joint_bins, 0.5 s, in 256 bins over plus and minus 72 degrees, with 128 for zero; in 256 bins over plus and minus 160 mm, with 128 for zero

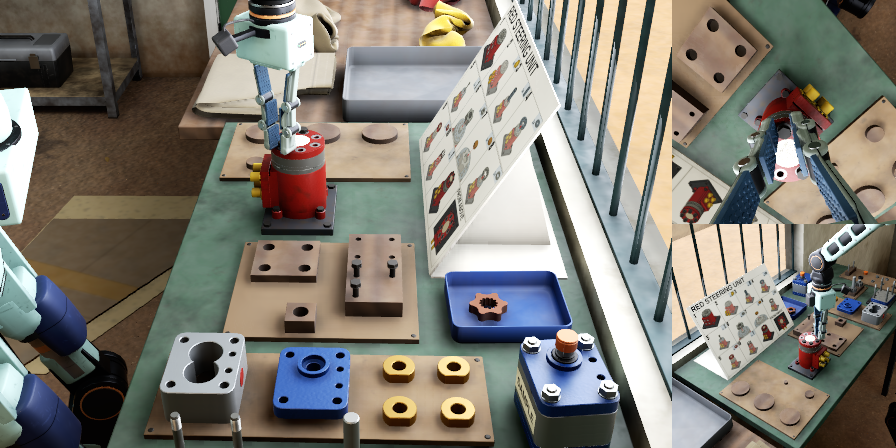R joints -36 29 -39 116 26 44 118, 456 30 968, 0 1 -100, -69 73 1, 18. Torso joints 401. Base. Camera 314 -1096 1527, 16 83 -53, 98 -21 -2

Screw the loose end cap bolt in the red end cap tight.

150 123 155 126 109 125 33 35 128 128 128 128
